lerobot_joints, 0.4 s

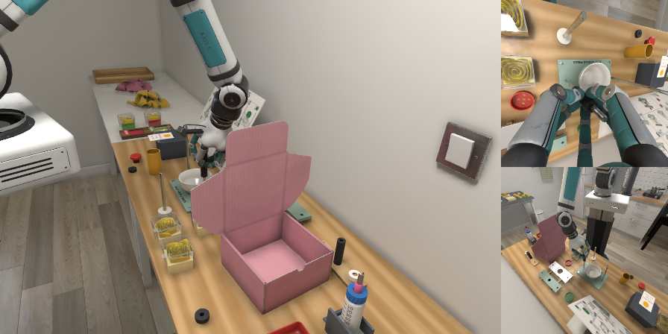R joints 8 42 110 41 42 -64, 537 44 158, -3 45 -89, 94 32 13, 15, tips 0 -14 145, 16 -5 147, 11 14 147, -7 13 145, -13 -5 144. Torso joints 822. Base. Camera 1 -688 606, 62 63 -46, 72 -69 3
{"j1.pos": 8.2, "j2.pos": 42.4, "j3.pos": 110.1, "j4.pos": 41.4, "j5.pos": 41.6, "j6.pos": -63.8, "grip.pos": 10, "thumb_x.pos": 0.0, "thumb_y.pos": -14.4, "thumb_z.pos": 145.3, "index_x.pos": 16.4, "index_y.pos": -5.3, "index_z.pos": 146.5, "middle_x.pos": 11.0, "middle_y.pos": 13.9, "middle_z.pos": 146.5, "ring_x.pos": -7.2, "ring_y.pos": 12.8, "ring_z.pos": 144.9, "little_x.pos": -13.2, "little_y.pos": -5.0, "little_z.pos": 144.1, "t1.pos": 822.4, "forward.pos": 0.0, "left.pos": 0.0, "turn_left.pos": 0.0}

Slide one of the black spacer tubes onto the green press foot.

{"j1.pos": 12.7, "j2.pos": 53.5, "j3.pos": 104.3, "j4.pos": 51.8, "j5.pos": 47.5, "j6.pos": -78.1, "grip.pos": 0, "thumb_x.pos": 0.0, "thumb_y.pos": -6.5, "thumb_z.pos": 141.1, "index_x.pos": 3.7, "index_y.pos": -2.0, "index_z.pos": 139.3, "middle_x.pos": 3.6, "middle_y.pos": 2.9, "middle_z.pos": 139.7, "ring_x.pos": -4.6, "ring_y.pos": 3.3, "ring_z.pos": 140.5, "little_x.pos": -6.8, "little_y.pos": -2.8, "little_z.pos": 141.1, "t1.pos": 822.3, "forward.pos": -0.1, "left.pos": 0.1, "turn_left.pos": 0.0}
